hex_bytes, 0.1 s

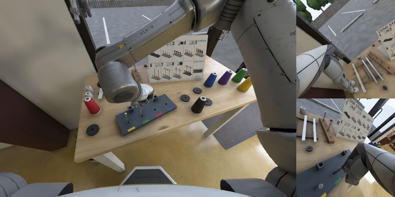R -27 358 284, 0 100 0, 54 0 84, 0, tips 22 47 87, 19 47 133, 6 47 80, -11 44 71. L -233 65 460, 1 100 0, 20 0 -98, 104, tips 9 10 133, 25 -112 135, 6 -113 135, -11 -113 131. Base. Camera 475, 0 74 67, 100 0 0

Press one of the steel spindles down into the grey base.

8037FE7BA800800800FFF8008008007FE7F4805800800800800800800800800800800800800000800800800800800800800800800800800800800800800
